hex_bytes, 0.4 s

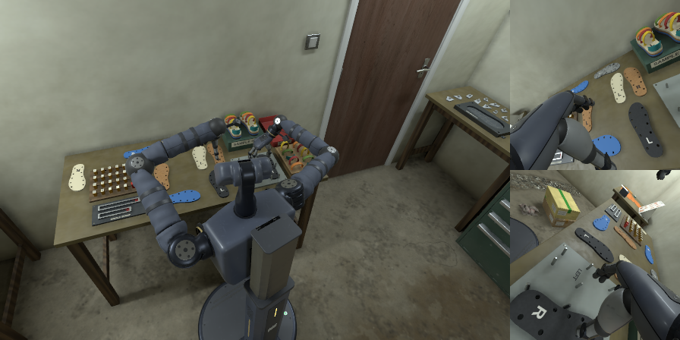R 72 1083 1204, -1 100 0, -92 -1 -40, 85, tips 15 -3 124, 24 97 126, 6 97 125, -10 40 66, -22 39 59. L -165 884 1020, 0 100 0, 57 0 -82, 96, tips 15 12 123, 21 -106 124, 4 -106 125, -13 -107 122, -28 -104 102. Base. Camera 1143, 3 70 71, 100 -4 0

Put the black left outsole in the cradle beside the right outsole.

82DCB97B47F280B8411D7800800800800800800800800800800800800800800800800800800800800800000800800800800800800800800800800800800800800800800800800
